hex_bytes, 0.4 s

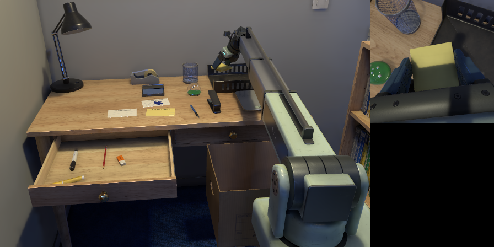R 172 600 1794, -39 78 49, 78 0 62, 75. Camera 1479, -1 46 89, 100 1 0

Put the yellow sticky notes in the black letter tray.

85BAE19A97697E48BF4FC
